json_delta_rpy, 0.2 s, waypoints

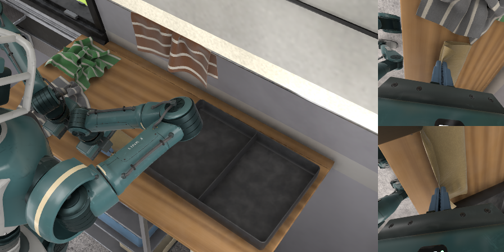R 331 -25 53, 33 0 -95, 94 -2 33, 2. L 330 106 52, 33 0 -94, 94 -1 33, 2. Base. Camera -255 -763 1290, 51 38 -78, 60 -80 0

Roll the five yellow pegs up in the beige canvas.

{"right": {"position": {"x": -3.0, "y": 0.3, "z": 5.9}, "rotation": {"roll": 0.5, "pitch": 3.5, "yaw": 0.0}}, "left": {"position": {"x": -3.0, "y": 0.5, "z": 6.1}, "rotation": {"roll": 0.2, "pitch": 3.6, "yaw": 0.0}, "grip": 0.01}}
